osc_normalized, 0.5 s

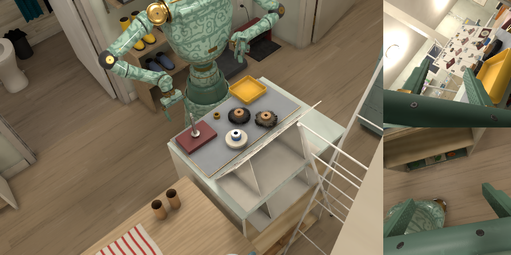R 285 -336 783, 35 3 -94, 9 -100 0, 110. L 375 32 1033, 81 -52 29, 10 -36 -93, 56. Base. Camera 1481 -746 2113, -61 24 -76, 52 84 -15

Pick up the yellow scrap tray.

[0.000, 0.000, 0.000, 0.000, 0.000, 0.000, -1.00, 0.129, 0.479, -0.392, 0.458, 0.183, 0.325, -0.02, 0.000, 0.000, 0.000]
